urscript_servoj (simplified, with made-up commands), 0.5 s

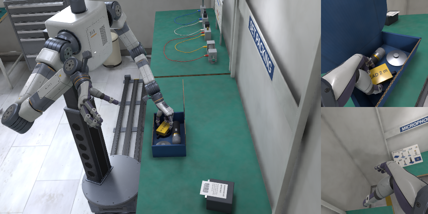R joints -7 65 31 138 22 -93 122, 470 -486 1382, 86 0 -50, 5 -100 8, 96, tips 15 -12 123, 21 106 124, 4 106 125, -13 107 122, -28 104 102. L joints 8 26 -53 96 2 -43 61, 424 38 853, -3 -31 -95, -99 11 0, 41, tips 15 -9 124, 15 -85 126, 6 -44 74, -10 -41 64, -22 -39 58. Torso joints 916. Base. Camera 1020 -1176 2064, -35 70 -62, 92 40 -7
right: servoj([-0.1190, 1.1368, 0.5425, 2.4110, 0.3915, -1.6229, 2.1277])
right: rq_move(0)
right: set_thumb([0.015, -0.012, 0.123])
right: set_index([0.021, 0.106, 0.124])
right: set_middle([0.004, 0.106, 0.125])
right: set_ring([-0.013, 0.107, 0.122])
right: set_little([-0.028, 0.104, 0.102])
left: servoj([0.1359, 0.4552, -0.9279, 1.6707, 0.0268, -0.7501, 1.0595])
left: rq_move(147)
left: set_thumb([0.015, -0.009, 0.124])
left: set_index([0.015, -0.085, 0.126])
left: set_middle([0.006, -0.044, 0.074])
left: set_ring([-0.010, -0.041, 0.064])
left: set_little([-0.022, -0.039, 0.058])
set_torso([0.916])
set_base([0.000, 0.000, 0.0000])

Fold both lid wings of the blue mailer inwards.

right: servoj([-0.1204, 1.1354, 0.5426, 2.4115, 0.3899, -1.6221, 2.1275])
left: servoj([0.1974, 0.5425, -0.8932, 1.9712, 0.1466, -0.9997, 1.0502])
left: set_ring([-0.010, -0.041, 0.066])
left: set_little([-0.021, -0.039, 0.059])
set_base([0.000, 0.000, -0.0001])
